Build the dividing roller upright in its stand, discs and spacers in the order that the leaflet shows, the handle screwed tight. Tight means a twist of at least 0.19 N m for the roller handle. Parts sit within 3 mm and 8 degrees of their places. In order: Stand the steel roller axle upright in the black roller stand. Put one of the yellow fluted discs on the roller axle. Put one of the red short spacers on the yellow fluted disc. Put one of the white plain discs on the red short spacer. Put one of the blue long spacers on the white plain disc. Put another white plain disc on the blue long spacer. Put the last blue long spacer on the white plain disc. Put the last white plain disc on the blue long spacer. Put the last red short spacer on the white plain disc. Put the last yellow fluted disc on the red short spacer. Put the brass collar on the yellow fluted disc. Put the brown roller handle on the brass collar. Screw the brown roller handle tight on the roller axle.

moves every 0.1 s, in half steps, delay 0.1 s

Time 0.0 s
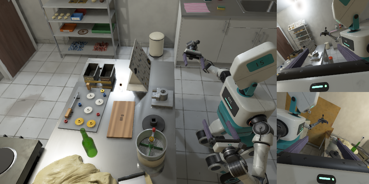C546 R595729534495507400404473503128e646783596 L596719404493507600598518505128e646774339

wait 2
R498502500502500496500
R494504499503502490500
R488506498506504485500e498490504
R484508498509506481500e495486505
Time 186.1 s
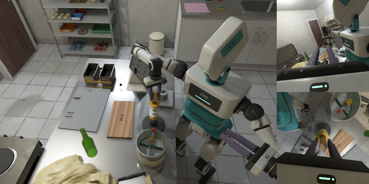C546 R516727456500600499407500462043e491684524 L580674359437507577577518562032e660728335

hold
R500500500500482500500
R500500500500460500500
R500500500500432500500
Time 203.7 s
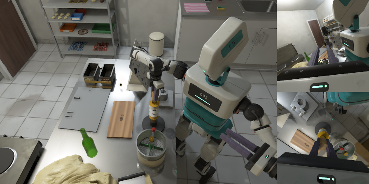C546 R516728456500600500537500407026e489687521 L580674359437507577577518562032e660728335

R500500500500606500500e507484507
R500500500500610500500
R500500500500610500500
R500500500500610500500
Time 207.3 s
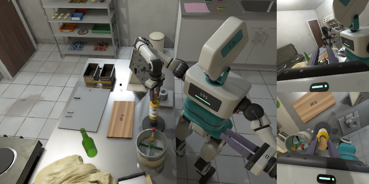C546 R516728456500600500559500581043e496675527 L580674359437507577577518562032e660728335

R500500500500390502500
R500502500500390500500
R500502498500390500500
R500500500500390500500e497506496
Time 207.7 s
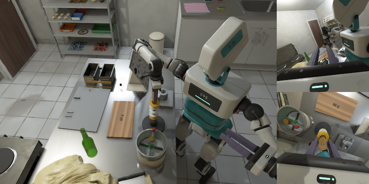C546 R516728456500600500480500598043e494677526 L580674359437507577577518562032e660728335

R500500500502390500500
R500500500500390500500
R500500500500390500500
R500500500500390500500e495510495
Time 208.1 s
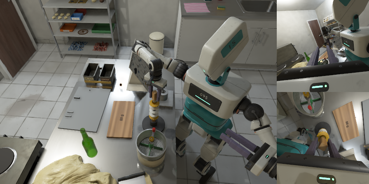C546 R516728456500600500414500551043e493679525 L580674359437507577577518562032e660728335

R500500500500390500500
R500500500500390500500
R500500500500390500500e495510495
R500500500500390500500
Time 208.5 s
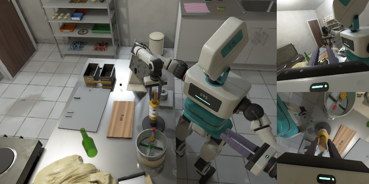C546 R516728456500600500404500470043e491682524 L580674359437507577577518562032e660728335

R500500500500390500500
R500500500502388500500e495506491
R500500500502388500500
R500500500500390500500
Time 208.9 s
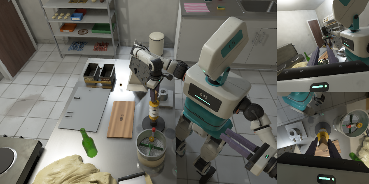C546 R516728456500600500459500409043e490684523 L580674359437507577577518562032e660728335

R500500500500390500500e494512497
R500500500500400500500
R500500500502416500500
R500500500502442500500
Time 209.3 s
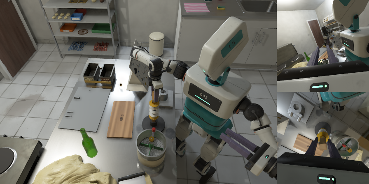C546 R516728456500600500534500406043e489687521 L580674359437507577577518562032e660728335

R500500500500474500500
hold
hold
R500502500500500500460
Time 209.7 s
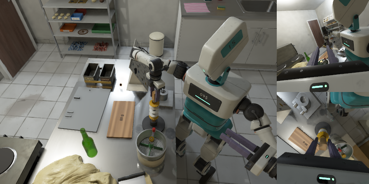C546 R516728456500600500551500414043e488688521 L580674359437507577577518562032e660728335

R500500500500500500460
R500500500500500500460
R500500500500500500465
hold
hold
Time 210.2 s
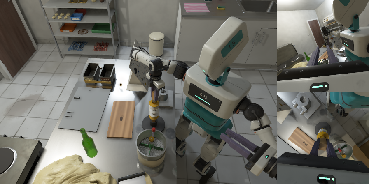C546 R516728456500600500551500414026e488688521 L580674359437507577577518562032e660728335

R500500500500516500500
R500500500500544500500e505488505
R500500500500572500500
R500500500500596500500
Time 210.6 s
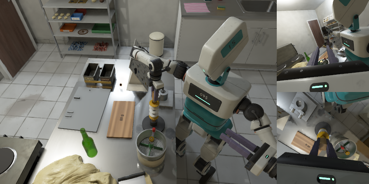C546 R516728456500600500531500405026e489687521 L580674359437507577577518562032e660728335

R500500500500606500500
R500500500500610500500e507486509
R500500500500610500500
R500500500500610500500
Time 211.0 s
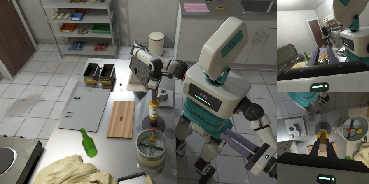C546 R516728456500600500453500412026e490684522 L580674359437507577577518562032e660728335

R500500500500610500500
R500500500500612500500e507488509
R500500500500612500500
R500500500500610502500
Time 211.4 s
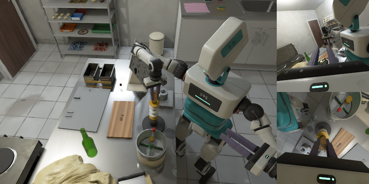C546 R516728456500600500403500476026e491682523 L580674359437507577577518562032e660728335

R500500500500610502500e507486507
R500500500500610500500
R500500500500610500500
R500500500500610502500
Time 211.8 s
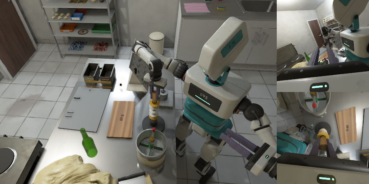C546 R516728456500600500417500556026e493680525 L580674359437507577577518562032e660728335

R500500500500610502500e509484507
R500500500500610500500
R500500500500612500500
R500500500500612502500
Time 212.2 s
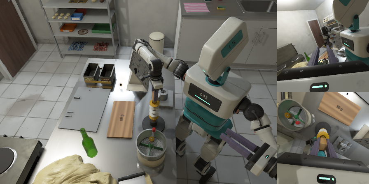C546 R516728456500600500486500599026e494677526 L580674359437507577577518562032e660728335

R500500500500610500500e509486505
R500500500500610500500
R500500500500602500500
R500500500500584500500
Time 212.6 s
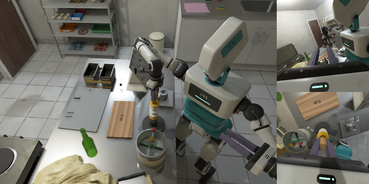C546 R516728456500600500564500577026e496675527 L580674359437507577577518562032e660728335

R500500500500558500500
R500500500500526500500
hold
hold
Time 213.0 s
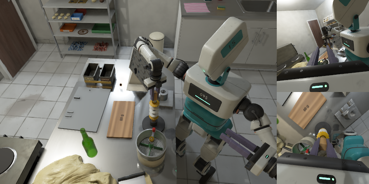C546 R516728456500600500586500551026e496674527 L580674359437507577577518562032e660728335

R500500500500500500517
hold
hold
hold
R500500500500494500500e504494501
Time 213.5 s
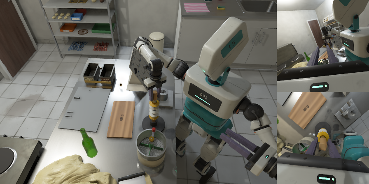C546 R516728456500600500586500551043e496674527 L580674359437507577577518562032e660728335

R500500500500470500500
R500500500500442500500
R498500502500416500500
R498500500500398500500
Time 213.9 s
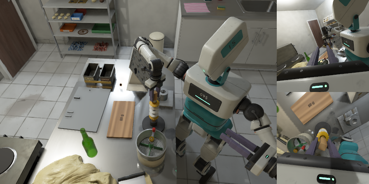C546 R516728456500600500566500575043e496674527 L580674359437507577577518562032e660728335

R500500500500392502500e495506495
R502500500500390502500
R502500500500390500500
R500502500500390500500
